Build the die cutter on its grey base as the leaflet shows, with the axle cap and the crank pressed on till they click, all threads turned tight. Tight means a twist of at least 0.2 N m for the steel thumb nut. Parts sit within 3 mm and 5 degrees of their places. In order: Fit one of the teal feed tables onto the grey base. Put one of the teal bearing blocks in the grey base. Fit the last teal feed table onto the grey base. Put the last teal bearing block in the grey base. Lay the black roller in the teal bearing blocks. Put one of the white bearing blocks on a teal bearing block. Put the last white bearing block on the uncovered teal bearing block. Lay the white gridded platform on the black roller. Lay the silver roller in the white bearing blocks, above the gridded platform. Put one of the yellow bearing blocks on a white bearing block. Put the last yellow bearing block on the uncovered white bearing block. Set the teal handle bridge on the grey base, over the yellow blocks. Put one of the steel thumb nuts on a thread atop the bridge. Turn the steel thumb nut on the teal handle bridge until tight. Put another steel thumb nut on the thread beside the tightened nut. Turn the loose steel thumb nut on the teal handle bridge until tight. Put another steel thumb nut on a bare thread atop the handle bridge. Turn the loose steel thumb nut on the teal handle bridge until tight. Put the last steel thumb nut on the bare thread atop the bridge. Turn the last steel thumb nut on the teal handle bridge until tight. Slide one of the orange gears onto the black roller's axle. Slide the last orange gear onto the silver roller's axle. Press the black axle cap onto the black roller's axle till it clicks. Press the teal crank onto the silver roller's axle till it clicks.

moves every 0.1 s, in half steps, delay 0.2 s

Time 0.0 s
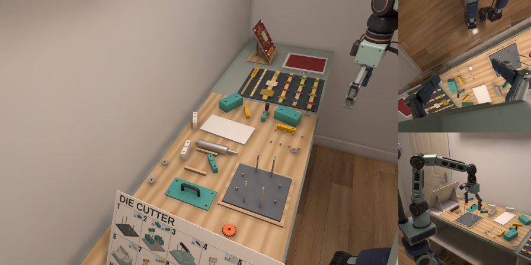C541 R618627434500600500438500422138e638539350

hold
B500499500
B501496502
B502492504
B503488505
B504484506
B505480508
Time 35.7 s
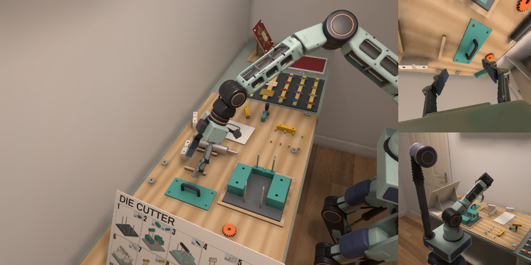C541 R489679417452586482523492403098e599583454

hold
R501500498
hold
R499500497
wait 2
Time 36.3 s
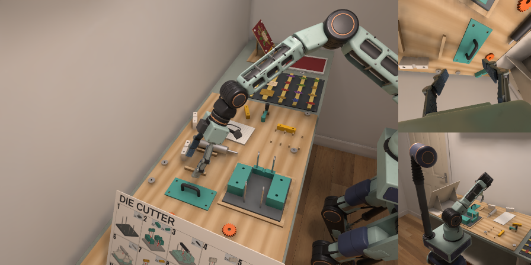C541 R489679416452586482523493403098e599583453

hold
B500501500
B500505500
B500512500
B500518500
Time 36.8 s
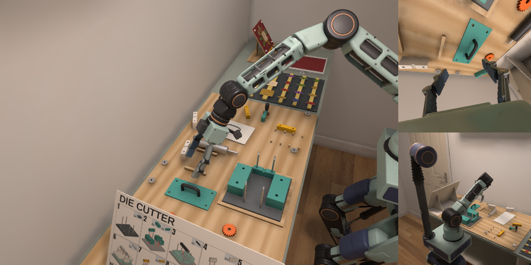C541 R488679416452586482523492403098e598583453

B500523500
B500528500
B500531500
B499534500
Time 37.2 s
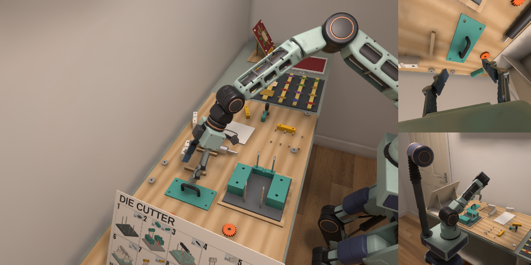C541 R484679407452586482523492403098e594583444

B499535500
B500535500
B500533500
B500531500
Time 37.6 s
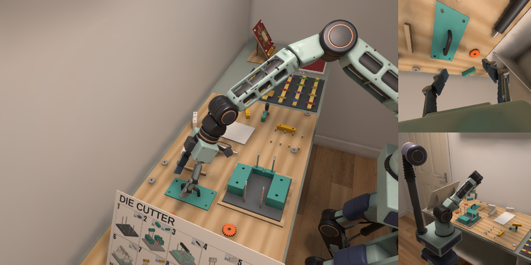C541 R478679393452586482523493403098e588583430

B500527500
B500522499
B500517499
B500512500
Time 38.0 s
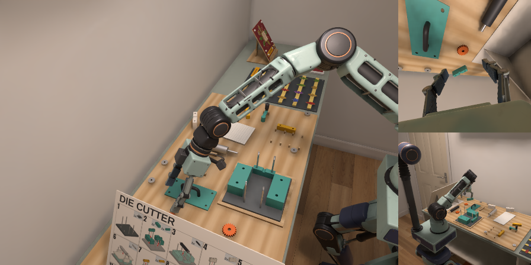C541 R472679382452586482523493403098e582583419

B500506501
hold
hold
hold
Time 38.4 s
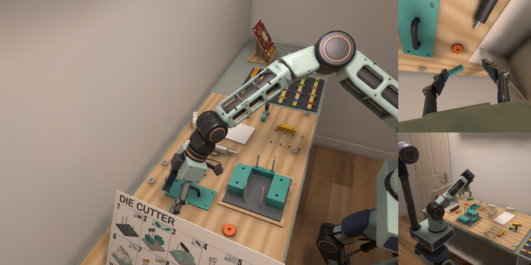C541 R471679379452586482523493403098e581583416

hold
R476508505501494503500
R450516510500488507500
R429524514500482512500
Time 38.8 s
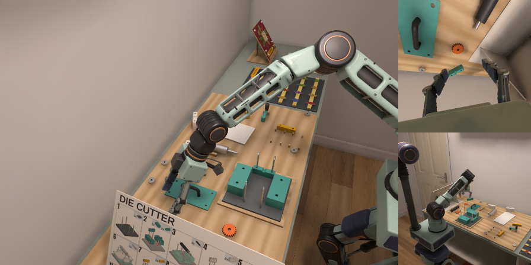C541 R469679380451585482525493403098e580585417

R416526516501480514500
R410528519502480517500
R410530519502480517500
R423524517503482515500
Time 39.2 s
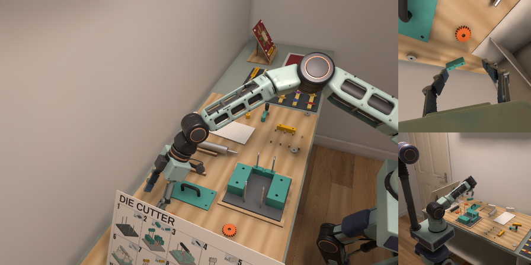C541 R452685383447581475539496408098e572604418

R440518511502486513500
R467508504502494508500
R487502502
R497498501
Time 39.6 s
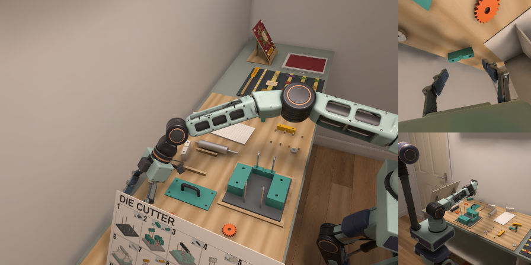C541 R440689386444577470548501412098e565619413

hold
R500504500
R501518503
R502536504499500502500
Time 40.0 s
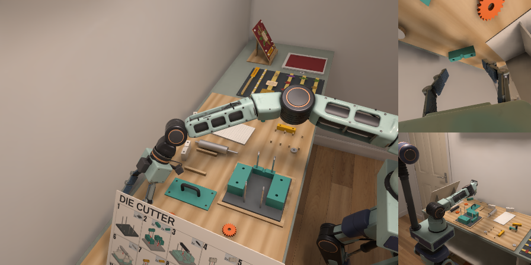C541 R439689386443577470548502412098e565619413

R501542503
R501538503
R500526500
R500514500
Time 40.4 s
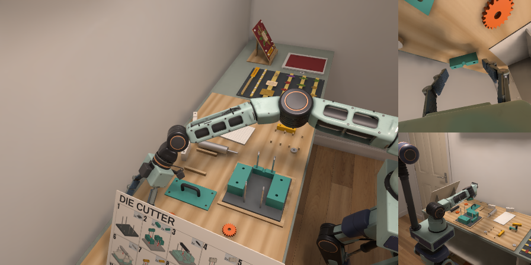C541 R440697387443576470548502412098e565624413

hold
hold
R501500498500500500460
R500500500500500500460
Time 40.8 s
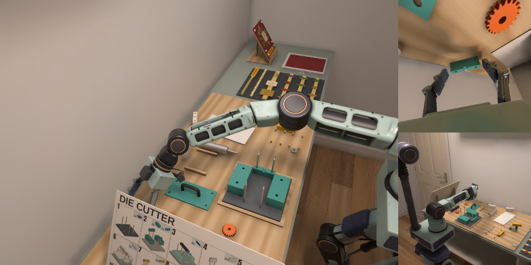C541 R440699387443576470548502412098e565625413

R500500500500500500460
R500500500500500500460
R500500500500500500490
R500500500500500500490
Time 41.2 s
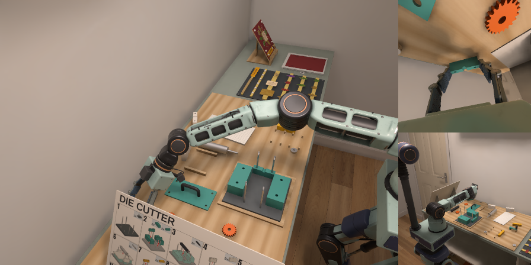C541 R440699386443576470548502412079e565625413

R500500500500500500490
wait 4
R504486500498510492500
R512472500496518486500e499464495
R523464497495524481500e506452497
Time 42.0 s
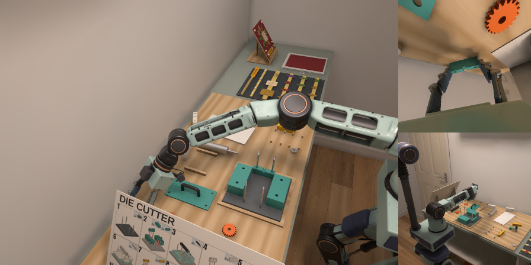C541 R440698387443577471545500411079e565623413

R532464500496528479500
R538462499496530479500
R542464499496530479500
R542470499496532479500
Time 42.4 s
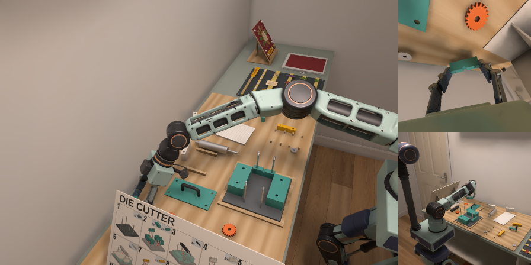C541 R446690386450584479526492404079e566610412

R542472499496532479500
R544472500498532480500
R544472500498534483500
R544470500500534484500
